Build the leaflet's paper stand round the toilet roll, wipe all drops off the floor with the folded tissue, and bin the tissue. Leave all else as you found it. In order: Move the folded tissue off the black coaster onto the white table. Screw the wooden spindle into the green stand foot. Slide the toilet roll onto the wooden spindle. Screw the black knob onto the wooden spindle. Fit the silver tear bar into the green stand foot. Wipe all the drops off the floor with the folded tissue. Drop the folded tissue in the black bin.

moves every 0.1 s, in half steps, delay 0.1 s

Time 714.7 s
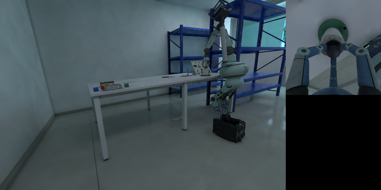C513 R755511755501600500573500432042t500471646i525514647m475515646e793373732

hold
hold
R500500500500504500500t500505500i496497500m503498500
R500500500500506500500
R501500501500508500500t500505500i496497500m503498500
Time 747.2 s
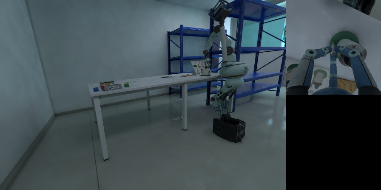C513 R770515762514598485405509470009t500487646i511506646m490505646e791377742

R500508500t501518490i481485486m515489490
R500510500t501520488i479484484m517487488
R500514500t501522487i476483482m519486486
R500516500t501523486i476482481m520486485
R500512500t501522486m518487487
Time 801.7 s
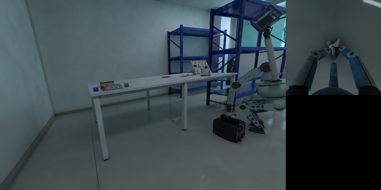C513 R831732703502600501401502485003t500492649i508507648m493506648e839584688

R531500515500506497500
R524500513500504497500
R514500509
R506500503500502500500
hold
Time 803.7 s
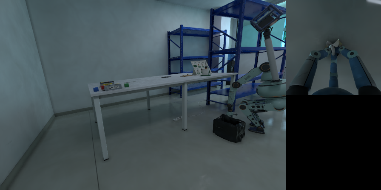C513 R836732706503600501401503489003t500492649i508507648m493506648e841584690

hold
hold
hold
hold
hold
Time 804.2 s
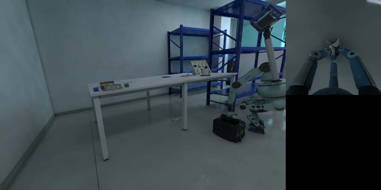C513 R836732706503600501401503489003t500492649i508507648m493506648e841584690

hold
hold
hold
hold
hold
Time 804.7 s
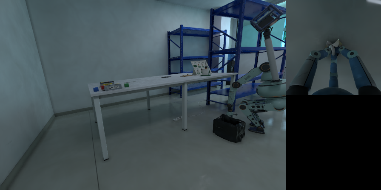C513 R836732706503600501401503489003t500492649i508507648m493506648e841584690

hold
hold
hold
hold
hold
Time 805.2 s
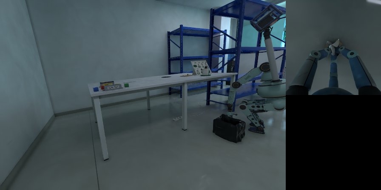C513 R836732706503600501401503489003t500492649i508507648m493506648e841584690

hold
hold
hold
hold
hold
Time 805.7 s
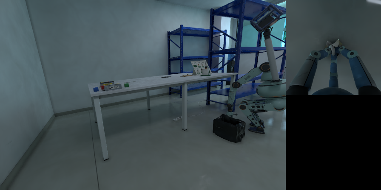C513 R836732706503600501401503489003t500492649i508507648m493506648e841584690

hold
hold
R500480500496500496500
R497458500492500494500
R487434495488502490500m507494496
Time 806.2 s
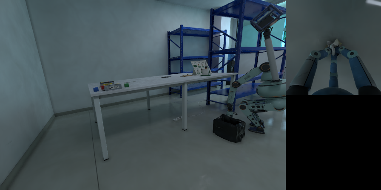C513 R836728706505600498401505489003t500492649i508507648m493506648e839579693

R479416484482502487500t500510495i492493495m508494495
R464406468483496488500i491493495m509493494
R449406452486492491500t500511494i490492494m510492493
R438410440487490493500t500512494i489492493m511492493
R434418433487490493500t500513494i488491493m512491493
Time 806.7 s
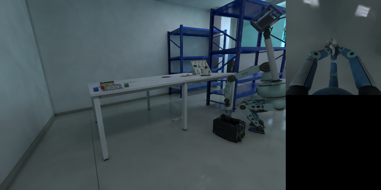C513 R825704696515598487402512484002t500492648i508506648m493506648e823556696

R434422428489488494500
R437422422490486496500
R441426421490486496500
R444426415490484496500
R450426412492484497500t500513493
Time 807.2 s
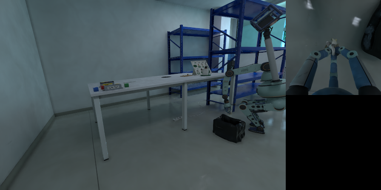C513 R809683674521596481406515471002t500492649i508506648m493506648e806536684

R454426411492484497500
R461426410493484496500m513491492
R467426407493484496500
R471424406493484496500
R475424407494484497500
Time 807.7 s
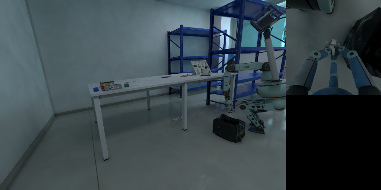C513 R799663649527594480412516456002t500492649i507506648m493506648e795517666

R481426410496484498500
R485428415496484498500
R489438428496486498500
R490450443496490498500
R494464459497492500500
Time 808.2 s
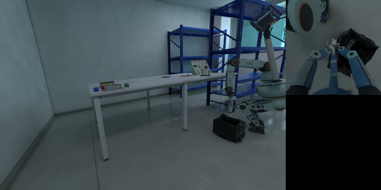C513 R796645628530594482419516444002t500492649i507507648m493506648e793501650

R495476472497494500500t500512494i490492493m511492493
R498488486t500511495i491493494m510493494
R499496496t500508496i494494496m507494496
hold
hold
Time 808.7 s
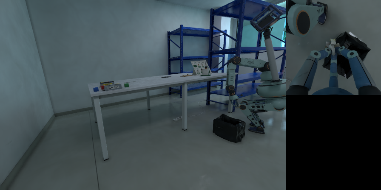C513 R795642624531593481420515442003t500492649i508507648m492506648e793498647

hold
hold
hold
B499501500
B491505502
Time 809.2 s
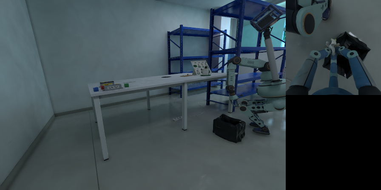C513 R795642624531593481420515442003t500492649i508506648m492506648e793498647

B477511506
B463517510
B455521512
B453523512
B457521511
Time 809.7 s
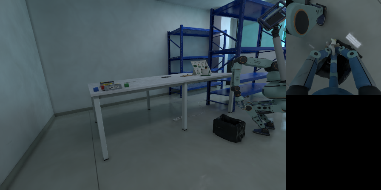C513 R803642601532593482422515439003t500492649i508506648m492506648e800498624

B467516509
B481509505
hold
hold
hold
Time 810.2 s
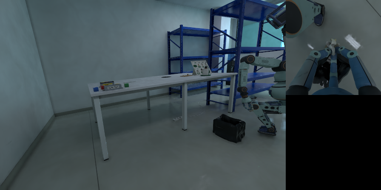C513 R807642590532593483423515438003t500492649i508506648m492506648e803498613

hold
hold
R486500511503512500500
R467500523506524503500
R445498538511538506500
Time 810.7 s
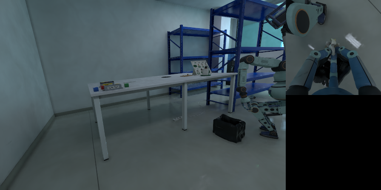C513 R803642592530594482418515445003t500492649i508506648m492506648e803498615

R431498549514552506500
R416498560517564509500
R406498567518570510500t500509495i493494495m508494495
R404498567515570510500t500510495i492493495m509493494
R402498568512572510500t500511495i490493494m510493494
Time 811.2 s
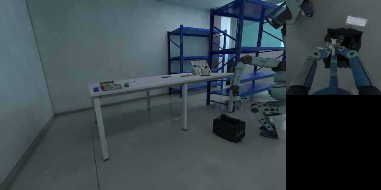C513 R780641608512598484401512502003t500492648i508506648m493506648e805499623

R408498566511568512500i489492494m511492494
R412498561508564512500t500512494i489492493m512491493
R427498551507554510500t500513493i488491492m512491492
R438500542505544509500
R457500530504530507500
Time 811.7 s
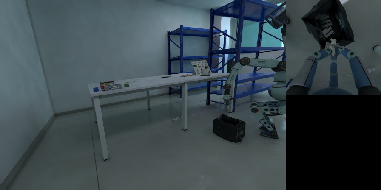C513 R757640623496599488416503554002t500492648i508506648m493506648e805503628

R471500522504520504500t500511495i490492494m511492494
R487500510503510503500m510492494
R496500501501504501500t500508496i493494496m507494496
hold
R500500500
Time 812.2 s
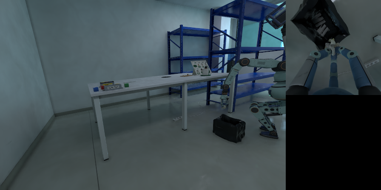C513 R753640626493599490422500562003t500492649i508506648m493506648e805504628

hold
hold
hold
hold
hold
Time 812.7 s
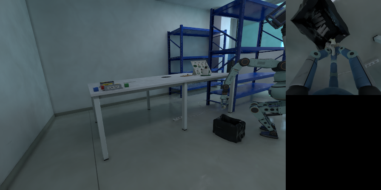C513 R754640626492599491422500562003t500492649i508506648m493506648e805504628

hold
hold
hold
R506520492
R513544482499498499500
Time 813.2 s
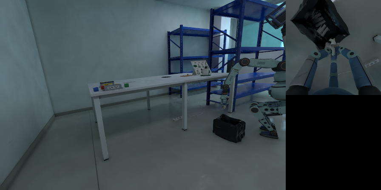C513 R754642625493599490422500562003t500492649i508506648m493506648e805506628

R520564472499496496500
R525574468497496494500
R525578465497498494500
R523578467499498496500
R521580469500496497500
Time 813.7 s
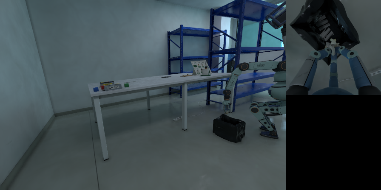C513 R760661617498599489420505560003t500492649i508506648m493506648e802522624

R518582475499496499500t500509496
R513588485499500501500
R507588493501502504500i492494495m508493495
R504582496503502506500t500510495i491493495m509493494
R501570499501502507500t500511495i490492494m510492494
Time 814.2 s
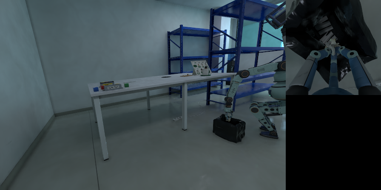C513 R763684613497599489419504559003t500492649i508506648m493506648e804544621

R500554500501502507500t500512494i489492493m511492493
R500536500t500513493i488491492m512491492
R500518500t500512494i489492493m511492493
Rt500509496i492494496m508494496
Rt500508496i493494496m507494496
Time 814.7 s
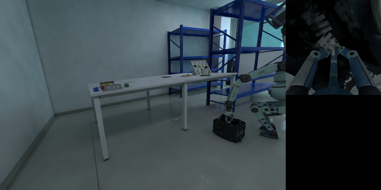C513 R763693613494599489420502560003t500492649i508506648m493506648e806553620

hold
hold
hold
hold
hold
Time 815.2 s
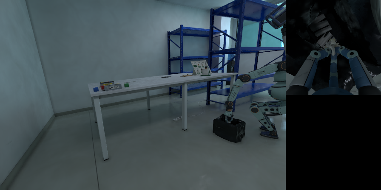C513 R763693613494599489420502560003t500492649i508506648m493506648e806553620

Rt500506497i495495497m505495497
Rt500496498i504500498m496500498
Rt500483499i514506499m485507499
Rt500479498i518509499m481510499
Rt500483499
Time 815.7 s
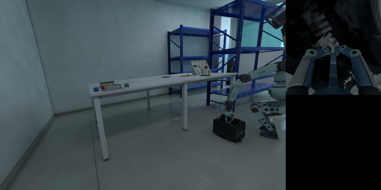C513 R763693613494599489420502560027t500477647i518510646m482510647e806553620

Ri508505500
hold
hold
hold
hold
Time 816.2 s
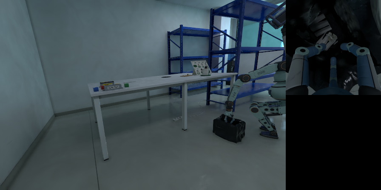C513 R763693613494599489420502560045t500469646i526515647m474515646e806553620

R500480500
R500456500500500497500
R499434499499498496500
R501424499497498494500
R506416500499498493500
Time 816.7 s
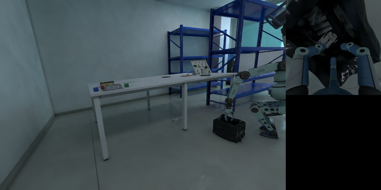C513 R763680613496599489419504559045t500469646i526515647m474515646e803539622

R510412499497496491500
R520412498497496491500
R528416498499498490500
R533418497497498489500
R533422497496498490500
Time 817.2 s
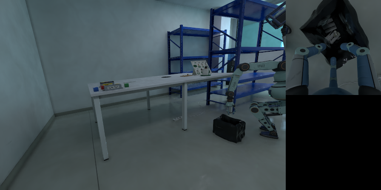C513 R769657612503599487419510557045t500469646i526515647m474515646e802515623

R530432496497498491500
R526444498499498493500
R517460498
R513472499499500496500
R507486499
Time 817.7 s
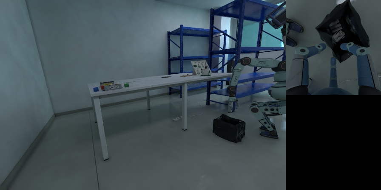C513 R776643612508599486419515556045t500469646i526515647m474515646e805501624

hold
hold
hold
hold
hold
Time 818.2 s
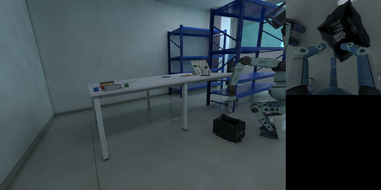C513 R776643612509599486419515556045t500469646i526515647m474515646e805501624

hold
hold
hold
hold
hold
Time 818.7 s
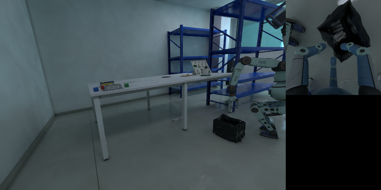C513 R776643612509599486419515556045t500469646i526515647m474515646e805501624

hold
hold
hold
hold
hold
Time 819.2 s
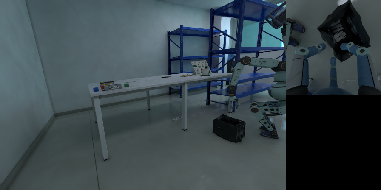C513 R776643612509599486419515556045t500469646i526515647m474515646e805501624

hold
hold
hold
hold
hold
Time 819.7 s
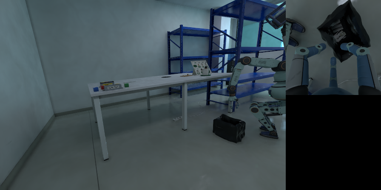C513 R776643612509599486419515556045t500469646i526515647m474515646e805501624

done
